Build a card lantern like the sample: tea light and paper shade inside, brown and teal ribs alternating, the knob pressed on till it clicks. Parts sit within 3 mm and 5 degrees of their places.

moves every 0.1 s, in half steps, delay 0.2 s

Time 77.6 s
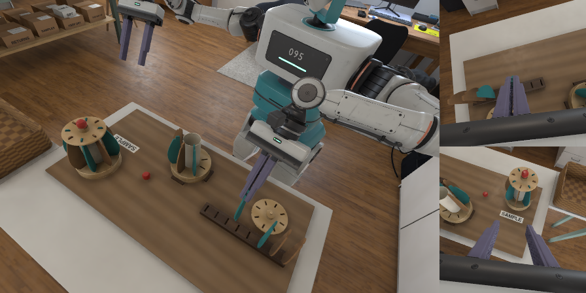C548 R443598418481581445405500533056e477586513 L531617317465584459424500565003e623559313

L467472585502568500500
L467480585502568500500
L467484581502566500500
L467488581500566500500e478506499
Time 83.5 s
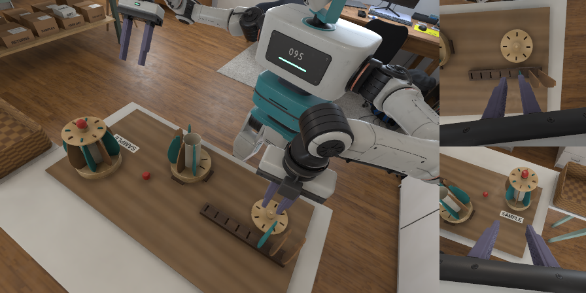C548 R443598419481581445405500533056e477586513 L550620309502600505589501455024e622569311

L508554488
L500546500
L500532500
L500516500
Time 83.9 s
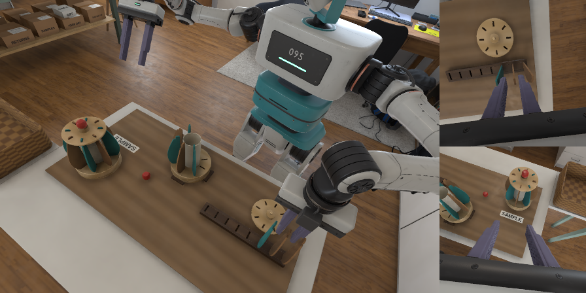C548 R443598419481581445405500533056e477586513 L557630299500600500586500448024e630573311

hold
hold
L500500502500500500476
hold
hold
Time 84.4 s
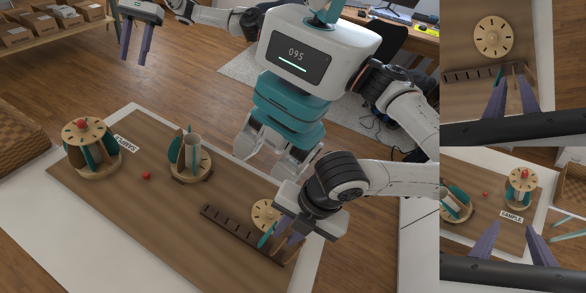C548 R443598419481581445406500533056e477586513 L557634299500600500586500448024e631574311

hold
hold
hold
L500494500
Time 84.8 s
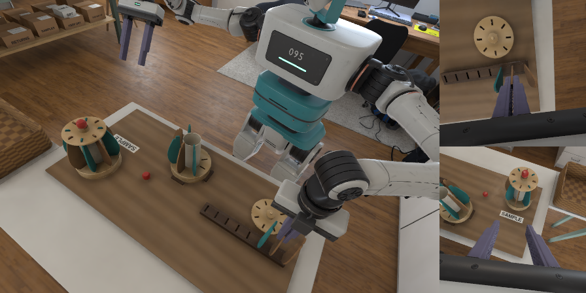C548 R443598418481581445405500533056e477586513 L557634299500600500586500448003e631574311

L500466500
L500436504500496500500
L501422522500474500500
L503424544500448500500
L498440570500428500500
